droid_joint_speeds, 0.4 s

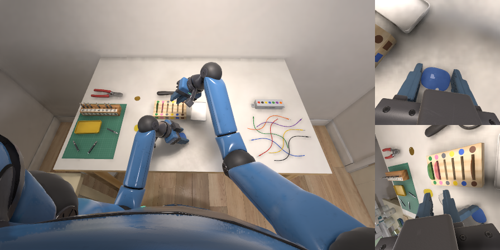R joints -24 34 82 33 -95 27, 582 140 943, 6 61 -79, 12 -79 -60, 22. L joints -2 -5 114 29 -87 -51, 471 92 818, 32 -50 -81, -84 -54 0, 55. Torso joints 627. Camera 98 11 1538, 52 8 -85, 16 -99 0

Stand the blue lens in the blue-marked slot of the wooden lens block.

[0.17, -0.14, 0.13, 0.36, -0.02, -0.02, 0.77, 0.28, 0.17, 0.12, 0.42, -0.29, -0.03, 0.44, 0.000]
